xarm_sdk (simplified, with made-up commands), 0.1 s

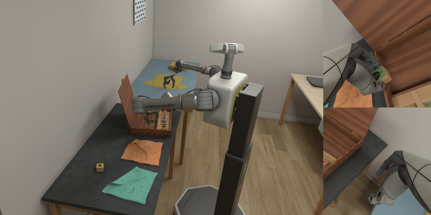R 696 -457 194, -14 5 -99, 83 55 -9, 34, tips 13 16 134, 16 85 135, 7 47 80, -11 43 71. L 547 43 120, 0 0 -100, -81 -58 0, 30, tips 15 -26 134, 25 -73 136, 6 -72 135, -12 -72 131. Base. Camera -367 1445 1118, 45 -76 -46, -85 -53 4
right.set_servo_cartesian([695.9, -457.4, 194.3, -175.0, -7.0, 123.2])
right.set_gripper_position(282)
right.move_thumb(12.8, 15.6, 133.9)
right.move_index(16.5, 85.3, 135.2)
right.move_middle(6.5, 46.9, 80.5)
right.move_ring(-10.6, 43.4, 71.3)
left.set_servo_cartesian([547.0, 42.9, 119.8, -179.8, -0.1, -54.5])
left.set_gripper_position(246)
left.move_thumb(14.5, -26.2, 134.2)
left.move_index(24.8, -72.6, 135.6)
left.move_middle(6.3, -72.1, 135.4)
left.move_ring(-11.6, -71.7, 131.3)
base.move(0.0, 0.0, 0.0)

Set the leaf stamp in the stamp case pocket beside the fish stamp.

right.set_servo_cartesian([695.9, -457.3, 194.4, -175.0, -7.0, 123.2])
right.move_thumb(11.9, 15.7, 133.8)
right.move_index(16.5, 85.4, 135.1)
right.move_middle(6.5, 46.9, 80.7)
right.move_ring(-10.6, 43.4, 72.0)
left.set_servo_cartesian([534.2, -11.9, 120.9, -179.9, 0.0, -58.0])
left.set_gripper_position(124)
left.move_thumb(15.5, -44.2, 130.2)
left.move_index(23.9, -63.2, 133.3)
left.move_middle(6.6, -66.8, 134.0)
left.move_ring(-11.5, -68.9, 130.5)
